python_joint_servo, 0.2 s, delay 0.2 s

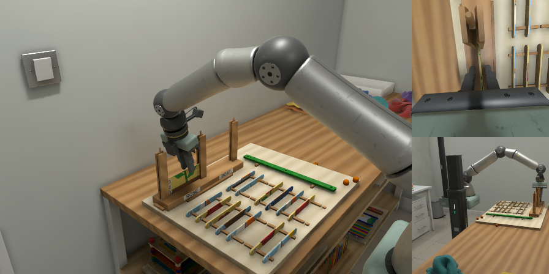R joints 72 51 -17 71 -3 61 -83, 77 -639 106, -27 -1 -96, -3 100 0, 20. Torso joints 486. Base. Camera 667 26 593, -65 -64 -40, -70 72 -2
arm.servo_j([1.249, 0.893, -0.304, 1.233, -0.045, 1.068, -1.450])
arm.gripper.move(0.020)
torso.move(0.486)
base.move(0.000, 0.000, 0.000)

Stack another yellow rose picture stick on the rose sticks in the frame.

arm.servo_j([1.214, 0.725, -0.324, 1.456, -0.074, 1.013, -1.448])
